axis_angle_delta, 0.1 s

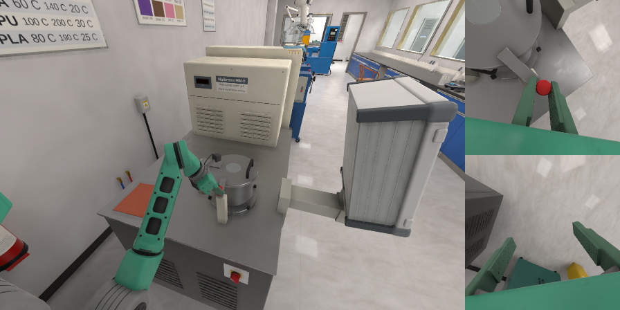R 378 -140 973, 0 0 -100, 0 -100 0, 104. L 417 529 1038, 53 -1 -85, -3 -100 0, 21. Base. Head 63 35. Camera 240 79 1541, 37 74 -57, 89 -45 0

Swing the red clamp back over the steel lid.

right position: -0.1 0.0 0.0; rotation: -0.85 0.53 0.02 0.1
left position: -0.5 0.1 0.0; rotation: 0.00 0.00 -1.00 10.1; gripper: 0.0
base: 0.0 0.0 0.0
